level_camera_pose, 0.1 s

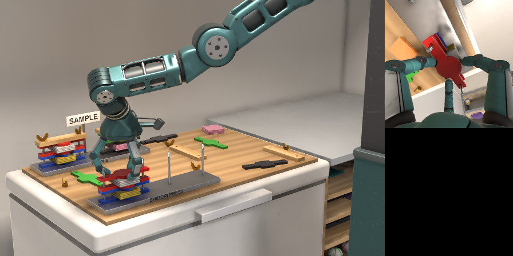R -172 530 1463, 1 100 1, -40 1 -92, 58, tips 0 -37 144, 33 19 145, -33 19 143. Base. Camera 618, 0 27 96, 100 1 0
R457633616501600501460501408058t500500500i500500500m500500500 B500500500

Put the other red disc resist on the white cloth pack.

R457632616501600501461501408058t500500499i499499498
